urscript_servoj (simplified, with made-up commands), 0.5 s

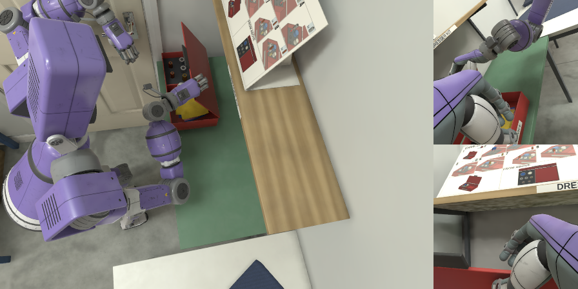R joints 69 7 -64 116 -25 -76 93, 527 141 255, 61 56 -56, 77 -28 57, 28, tips 15 25 125, 21 69 125, 4 68 125, -13 69 122. L joints 149 105 -101 125 -56 81 137, 315 312 272, 4 -8 -100, -37 92 -9, 13, tips 15 -33 125, 21 -60 126, 4 -61 125, -13 -61 121. Torso joints 422. Base. Camera 259 -389 1113, 24 28 -93, 89 -43 11
right: servoj([1.2099, 0.1181, -1.1104, 2.0239, -0.4332, -1.3281, 1.6200])
right: rq_move(180)
right: set_thumb([0.015, 0.025, 0.125])
right: set_index([0.021, 0.069, 0.125])
right: set_middle([0.004, 0.068, 0.125])
right: set_ring([-0.013, 0.069, 0.122])
left: servoj([2.5979, 1.8406, -1.7595, 2.1857, -0.9700, 1.4057, 2.3856])
left: rq_move(221)
left: set_thumb([0.015, -0.033, 0.125])
left: set_index([0.021, -0.060, 0.126])
left: set_middle([0.004, -0.061, 0.125])
left: set_ring([-0.013, -0.061, 0.121])
set_torso([0.422])
set_base([0.000, 0.000, 0.0000])

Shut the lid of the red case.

right: servoj([1.2235, 0.0642, -1.2027, 1.9618, -0.5225, -1.3349, 1.6123])
right: rq_move(184)
right: set_thumb([0.015, 0.027, 0.125])
right: set_ring([-0.013, 0.070, 0.122])
left: set_middle([0.004, -0.060, 0.126])
set_base([0.000, 0.000, -0.0004])
